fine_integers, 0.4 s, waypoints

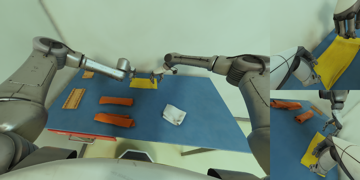R 697 -117 188, 0 -10 -100, 0 100 -10, 31, tips 15 27 135, 25 74 136, 7 75 135, -12 75 131. L 715 93 189, -1 1 -100, -96 27 1, 34, tips 14 -25 134, 25 -76 135, 6 -76 136, -12 -77 132. Base. Head 6 50. Camera 134 7 739, 63 7 -77, 11 -99 0
69720,-11738,18837,6,31362,-1495,3145,1465,2699,13455,2483,7438,13553,677,7490,13536,-1172,7522,13140,71475,9288,18880,19005,-24991,-201,3446,1440,-2523,13415,2479,-7602,13523,647,-7576,13557,-1159,-7669,13166,0,0,0,1055,8737

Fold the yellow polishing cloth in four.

71217,-6444,19246,2,31433,-608,2929,1451,2718,13456,2485,7424,13555,677,7390,13536,-1172,7422,13140,70013,11622,20793,18478,-25380,-199,3706,1429,-2359,13415,2479,-7702,13523,646,-7666,13556,-1159,-7789,13167,-6,-4,-2,1072,8739
